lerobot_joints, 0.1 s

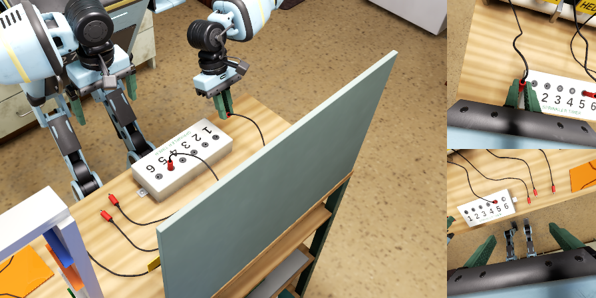R joints 146 33 -88 110 -63 98 -101, 416 -116 272, 0 0 -100, 0 -100 0, 110. L joints 127 46 -96 130 72 -85 89, 460 176 111, 37 2 -93, 7 -100 0, 13. Torso joints 382. Camera 1106 -398 981, -48 43 -76, 63 78 4
{"right_j1.pos": 145.6, "right_j2.pos": 33.1, "right_j3.pos": -88.0, "right_j4.pos": 109.8, "right_j5.pos": -63.1, "right_j6.pos": 97.6, "right_j7.pos": -100.9, "right_grip.pos": 100, "left_j1.pos": 126.7, "left_j2.pos": 46.2, "left_j3.pos": -96.3, "left_j4.pos": 129.8, "left_j5.pos": 72.3, "left_j6.pos": -85.3, "left_j7.pos": 88.8, "left_grip.pos": 11, "t1.pos": 381.6}

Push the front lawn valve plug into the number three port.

{"right_j1.pos": 145.6, "right_j2.pos": 33.1, "right_j3.pos": -88.0, "right_j4.pos": 109.8, "right_j5.pos": -63.1, "right_j6.pos": 97.6, "right_j7.pos": -100.9, "right_grip.pos": 100, "left_j1.pos": 126.4, "left_j2.pos": 40.7, "left_j3.pos": -97.7, "left_j4.pos": 134.1, "left_j5.pos": 61.5, "left_j6.pos": -88.6, "left_j7.pos": 98.9, "left_grip.pos": 0, "t1.pos": 381.5}
